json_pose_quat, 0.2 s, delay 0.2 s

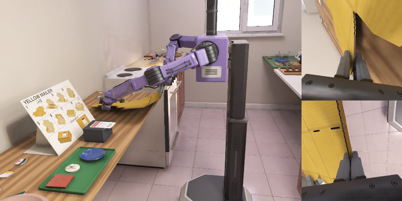R 391 -59 935, 34 17 -93, -94 7 -33, 7. L 714 133 902, 53 -67 -52, 0 61 -79, 14. Base. Camera 29 1652 1439, 23 -93 -30, -97 -22 -5
{"right": {"position": [0.391, -0.059, 0.935], "rotation": [0.184, -0.680, 0.708, -0.057], "gripper": 0.007}, "left": {"position": [0.714, 0.133, 0.902], "rotation": [0.247, -0.120, 0.864, -0.422], "gripper": 0.014}, "base": [0.000, 0.000, 0.000]}

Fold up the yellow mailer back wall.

{"right": {"position": [0.395, -0.057, 0.927], "rotation": [0.175, -0.685, 0.705, -0.052], "gripper": 0.057}, "left": {"position": [0.714, 0.127, 0.909], "rotation": [0.260, -0.110, 0.859, -0.427], "gripper": 0.013}}
